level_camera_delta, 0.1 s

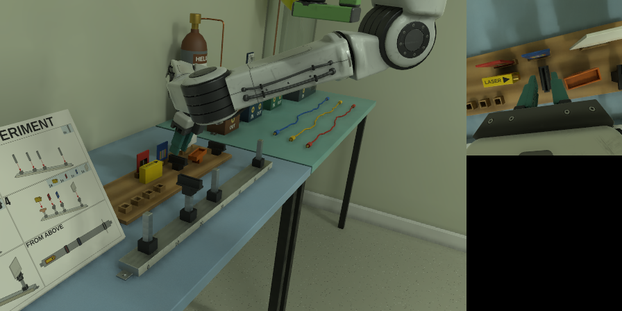R -123 461 1173, -29 94 17, 49 0 87, 29. Base. Camera 541, 3 37 93, 100 -8 0

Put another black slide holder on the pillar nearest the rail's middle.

R500503500500500500500 B500500500
